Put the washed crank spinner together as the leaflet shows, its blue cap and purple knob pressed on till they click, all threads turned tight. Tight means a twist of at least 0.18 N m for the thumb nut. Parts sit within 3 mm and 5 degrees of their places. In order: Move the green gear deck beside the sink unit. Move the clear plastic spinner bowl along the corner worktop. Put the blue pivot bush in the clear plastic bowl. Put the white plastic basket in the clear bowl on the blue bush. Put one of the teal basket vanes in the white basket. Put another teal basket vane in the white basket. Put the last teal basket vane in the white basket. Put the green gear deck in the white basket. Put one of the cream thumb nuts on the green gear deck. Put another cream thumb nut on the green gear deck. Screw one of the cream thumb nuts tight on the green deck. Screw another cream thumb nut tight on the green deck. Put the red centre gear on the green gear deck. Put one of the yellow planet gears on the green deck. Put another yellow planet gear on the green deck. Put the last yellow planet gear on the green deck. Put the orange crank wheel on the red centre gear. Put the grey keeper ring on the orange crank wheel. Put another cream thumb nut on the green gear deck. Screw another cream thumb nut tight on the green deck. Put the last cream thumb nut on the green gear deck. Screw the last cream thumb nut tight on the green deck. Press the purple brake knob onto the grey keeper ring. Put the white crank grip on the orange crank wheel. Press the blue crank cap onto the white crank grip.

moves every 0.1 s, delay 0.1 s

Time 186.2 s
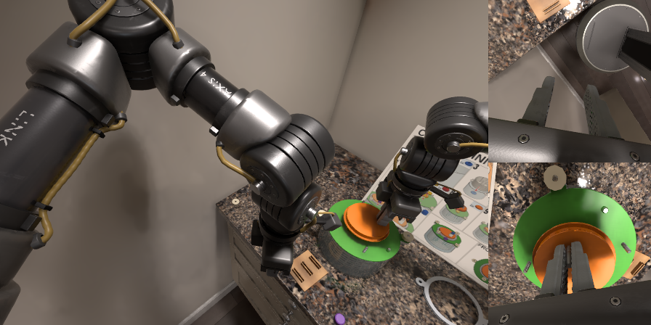C544 R588634331500600500470500405007e627536294 L514622299500600500485500401036e466523324

R499504499
R499508499
R499510499
R499508500
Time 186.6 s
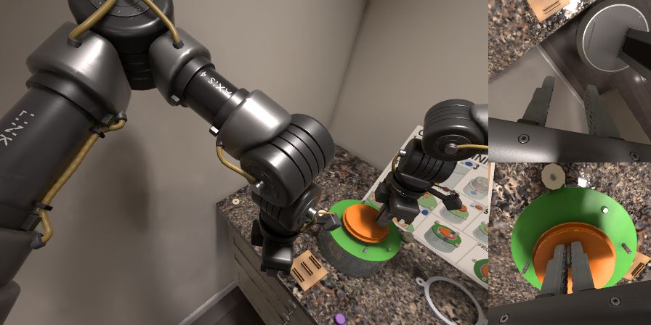C544 R587636331500600500470500405007e627537295 L515622299500600500485500401036e467523324

R499505500
hold
hold
hold
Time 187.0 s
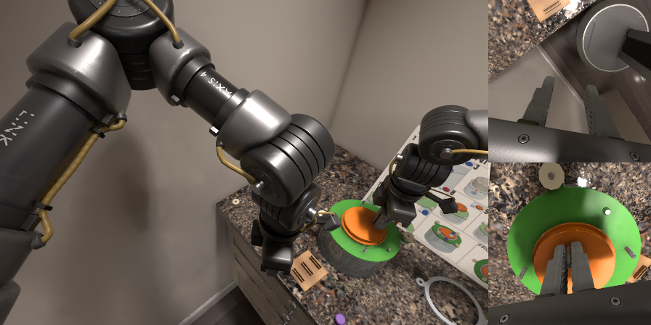C544 R587638331500600500470500405007e627538295 L515622299500600500485500401036e467523324

R500502500
R500505500
R500505500
R500502500500499500511
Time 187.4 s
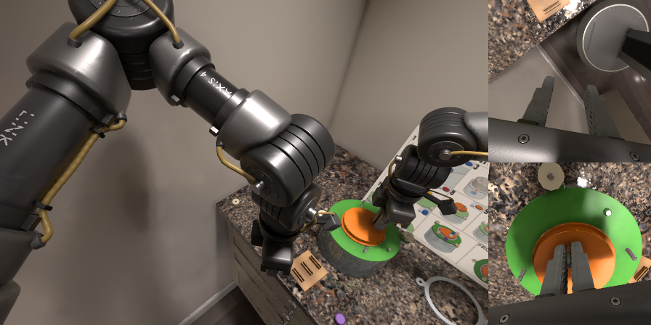C544 R587640331500600500470500405007e627539296 L515622299500600500485500401036e467523324

hold
hold
hold
R500498500
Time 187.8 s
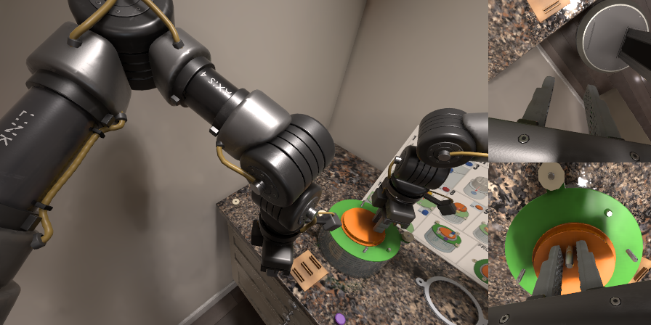C544 R587640331500600500471500404018e627540296 L515622299500600500485500401036e467523324

R500488500
R501477498500501500518
R510472491500505500500
R522475482500509500500
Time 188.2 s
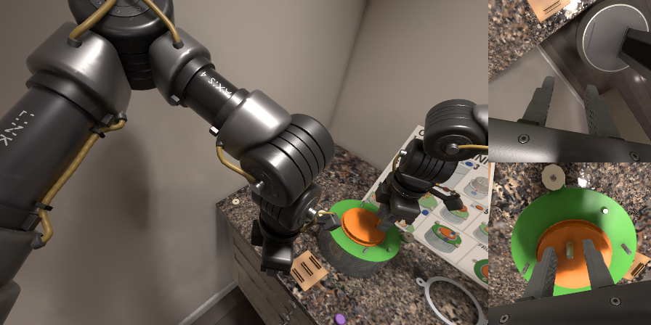C544 R588633330500600500470500405036e627537294 L515622299500600500485500401036e467523323

R534494474500512500500e528497469
R541515469500514500500e531511467
R542529468500515500500e532524466
R538536470500515500500e529533467
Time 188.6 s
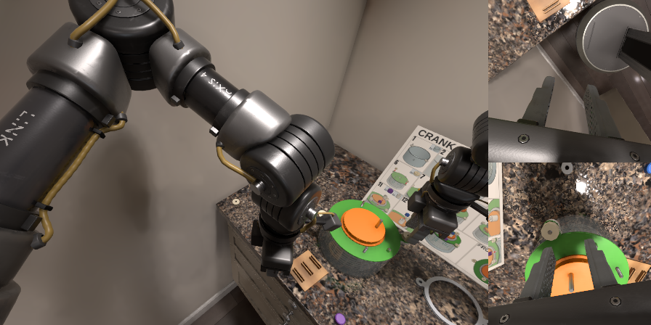C544 R603634320500600500453500412036e639536282 L515622299500600500485500401036e467523324

R532542474499513500500e523535473
R526545478499510500500e518538477
R519537485500507499500e512531483
R514528489500505499500e507521489
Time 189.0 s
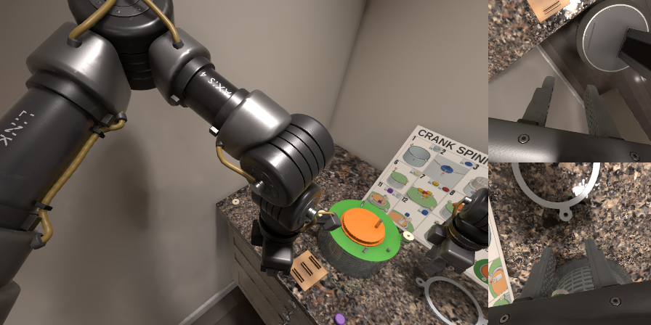C544 R616651309500600499438499421036e649550270 L515622299500600500485500401036e467523324

R507514495501503500500e503508494
hold
hold
hold
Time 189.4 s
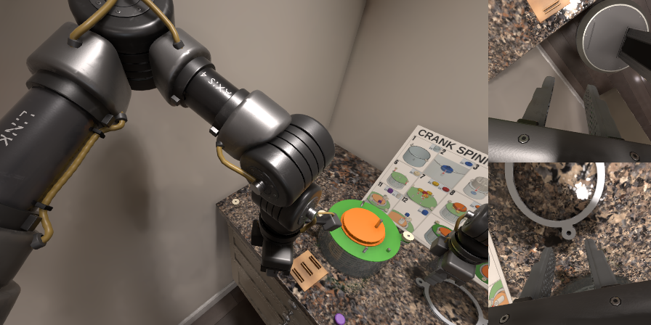C544 R618657307500600500435500424036e651555267 L514622299500600500485500401036e467523324

hold
R500500500
R500506500
R500517500
R500525500
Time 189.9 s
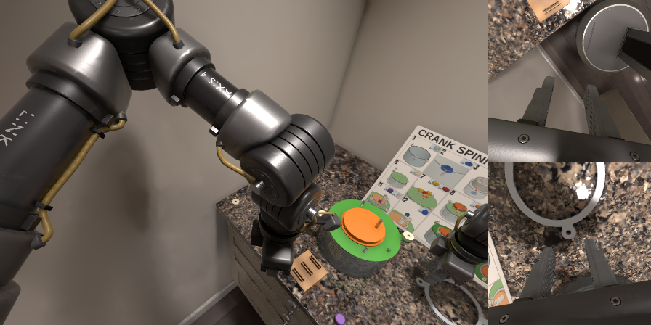C544 R618658307500600500435500424036e651556267 L515622299500600500485500401036e467523324

R501528500
R501525500
R500519500
R500512500
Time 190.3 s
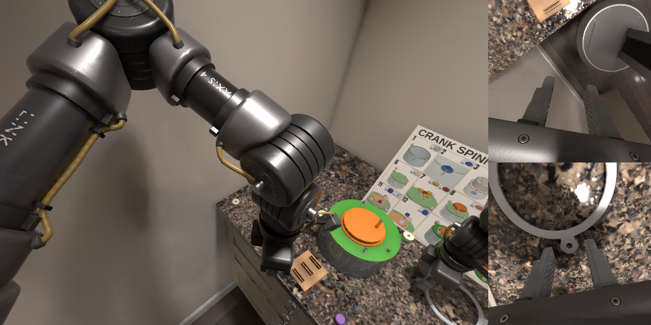C544 R619668307500600500435500424036e650562269 L515622299500600500485500401036e467523324

hold
hold
hold
R500500500500500500464
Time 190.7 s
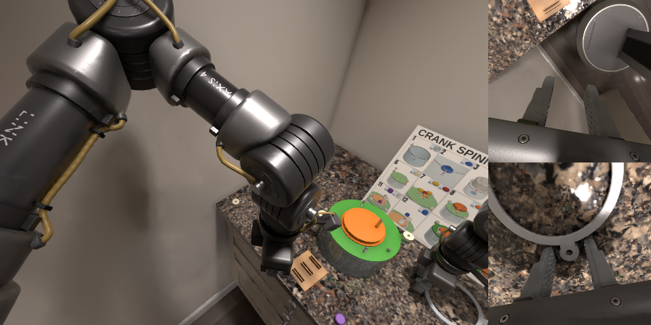C544 R619672308500600500435500424036e649564270 L515622299500600500485500401036e467523324

hold
hold
hold
hold
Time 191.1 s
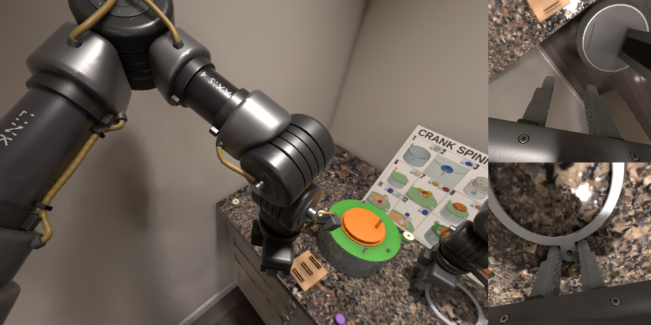C544 R619672308500600500435500424021e649564270 L515622299500600500485500401036e467523324

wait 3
R496486500500496500500
R492471501500490500500
R483456504500479499500
R473446505499467499500
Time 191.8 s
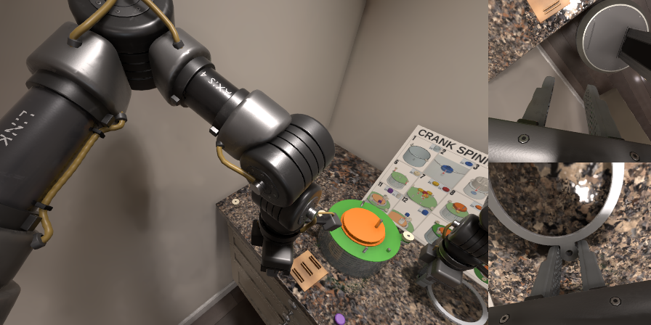C544 R616664308500600501443500418021e649561269 L514622299500600500485500401036e466523324

R468441506499460500500
R466442506499458500500
R464449507499454500500e484466520
R462458507499451500500e480469524
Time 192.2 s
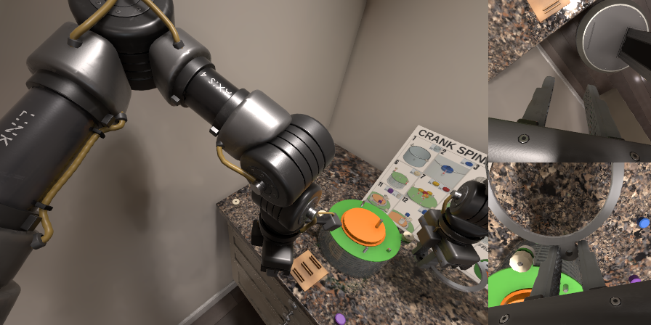C544 R603640310500600501498501400021e647548274 L515622299500600500485500401036e467523324

R461467508500449500500e476474526
R460478508500449500500e475481527
R460498508500449500500e472493531
R461516508500451500500e472507533
